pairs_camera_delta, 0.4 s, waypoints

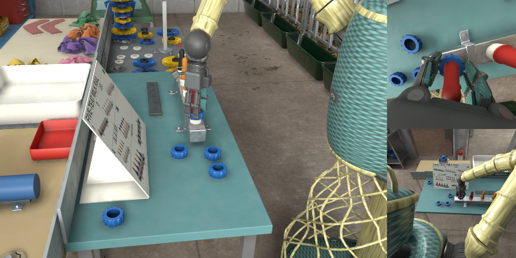R 8 -69 1336, -2 87 49, 40 -45 80, 53. Base. Camera 717, 2 -87 -50

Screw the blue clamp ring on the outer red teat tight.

position x=+1 y=+1 z=+1 rotation rx=-0.5 ry=+43.8 rz=+24.5 grip=-5
